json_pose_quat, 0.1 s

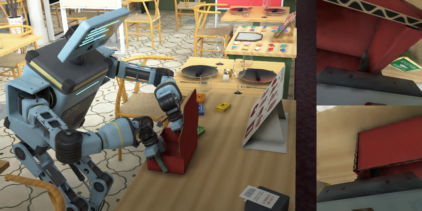R 610 -113 802, 44 6 -90, -14 99 0, 9. L 618 126 804, 46 6 -89, -15 99 -1, 9. Base. Camera 1196 -1307 1692, -41 81 -42, 90 44 -4
{"right": {"position": [0.610, -0.113, 0.802], "rotation": [0.225, -0.066, 0.972, 0.015], "gripper": 0.009}, "left": {"position": [0.618, 0.126, 0.804], "rotation": [0.239, -0.071, 0.968, 0.015], "gripper": 0.009}, "base": [0.000, 0.000, 0.000]}

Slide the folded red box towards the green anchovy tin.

{"right": {"rotation": [0.226, -0.066, 0.972, 0.014], "gripper": 0.034}, "left": {"position": [0.618, 0.126, 0.803], "rotation": [0.243, -0.071, 0.967, 0.016], "gripper": 0.034}}
